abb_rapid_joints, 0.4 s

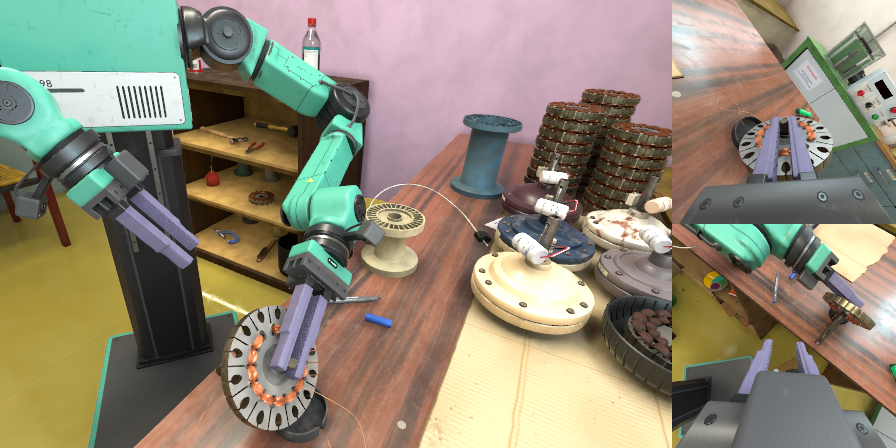R joints 95 38 -110 131 64 -39 27, 386 90 133, 15 61 -78, 97 -24 0, 34. L joints 18 63 -48 107 38 -6 -109, 564 181 79, 75 -55 -38, -11 -67 74, 12. Torso joints 686. Camera 840 109 402, -81 35 -47, 37 93 5
T_ROB_R: MoveAbsJ [94.6,38.1,-109.8,130.9,64.3,-38.7,27.0], vmax, fine, tool0;
T_ROB_R: g_MoveTo 33.9;
T_ROB_L: MoveAbsJ [17.6,63.0,-48.4,107.4,38.0,-6.0,-109.3], vmax, fine, tool0;
T_ROB_L: g_MoveTo 11.8;
Set_torso [685.7];

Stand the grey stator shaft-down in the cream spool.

T_ROB_R: MoveAbsJ [94.6,38.2,-109.8,131.1,64.1,-38.8,27.1], vmax, fine, tool0;
T_ROB_L: MoveAbsJ [-0.6,54.1,-30.1,113.4,17.3,-10.6,-111.6], vmax, fine, tool0;
T_ROB_L: g_MoveTo 0.0;
